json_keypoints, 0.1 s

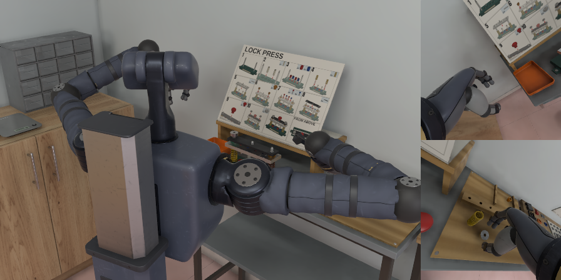R 420 -353 846, 0 0 -100, 84 -53 0, 43, tips 14 18 125, 24 76 126, 6 76 126, -10 42 58, -22 40 54. L 574 274 1001, 0 0 -100, -96 30 0, 50, tips 15 -14 124, 24 -79 125, 6 -79 125, -10 -40 66, -22 -39 59. Base. Camera -777 -562 1561, 81 42 -42, 46 -89 -1
{"right": {"points": [419.6, -353.1, 966.2, 393.1, -336.1, 846.2, 446.3, -369.8, 846.1], "thumb": [14.5, 17.8, 124.6], "index": [24.0, 75.6, 125.7], "middle": [6.0, 75.9, 125.7], "ring": [-10.2, 41.5, 58.4], "little": [-22.2, 40.4, 53.9]}, "left": {"points": [574.2, 274.3, 1120.8, 540.9, 284.3, 1000.8, 607.5, 263.6, 1000.8], "thumb": [15.2, -14.3, 124.3], "index": [23.6, -78.7, 125.1], "middle": [5.9, -79.4, 124.9], "ring": [-9.9, -40.2, 66.5], "little": [-21.5, -38.9, 59.4]}, "base": [0.0, 0.0, 0.000]}

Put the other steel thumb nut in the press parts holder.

{"right": {"points": [420.6, -352.0, 991.0, 392.1, -334.1, 871.1, 449.0, -369.4, 871.0], "thumb": [14.6, 15.2, 124.5], "index": [23.9, 77.6, 125.6], "middle": [6.0, 78.0, 125.7], "ring": [-10.2, 38.5, 62.4], "little": [-21.2, 39.7, 58.2]}, "left": {"points": [574.3, 274.2, 1120.7, 540.9, 284.2, 1000.7, 607.6, 263.5, 1000.7], "thumb": [15.1, -13.9, 124.3], "index": [23.6, -78.3, 125.1], "middle": [5.9, -79.6, 125.0], "ring": [-9.8, -40.3, 65.8], "little": [-21.7, -38.3, 59.8]}, "base": [0.1, 0.0, 0.000]}
